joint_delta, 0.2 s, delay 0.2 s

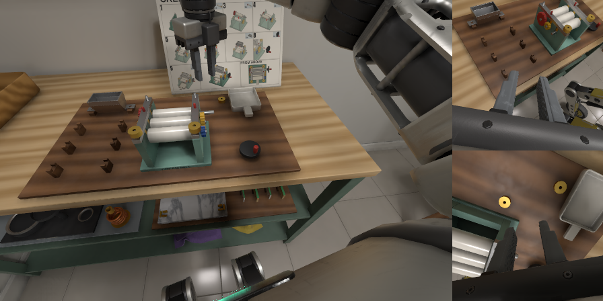R joints 102 18 -92 59 -80 98 19, 558 -119 945, -1 0 -100, 38 -92 -1, 32. L joints 124 100 -93 116 -53 77 -32, 358 329 1040, 44 -63 -64, -82 -57 0, 26. Torso joints 297. Base. Head -19 50. Camera 113 -25 1165, 61 -21 -77, -32 -95 0

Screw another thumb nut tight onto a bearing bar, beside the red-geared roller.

R430498482388457443173500 B500500500 E501500
